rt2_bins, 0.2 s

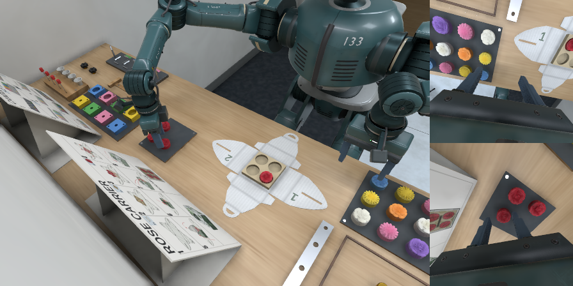R 528 -304 51, 0 1 -100, -70 -71 -1, 45. L 338 216 118, 1 1 -100, 0 -100 -1, 79. Base. Camera 806 226 659, -45 -47 -76, -64 76 -9

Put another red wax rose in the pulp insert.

0 125 128 125 128 128 128 150 128 128 128 128 128 128 72 128 128 128
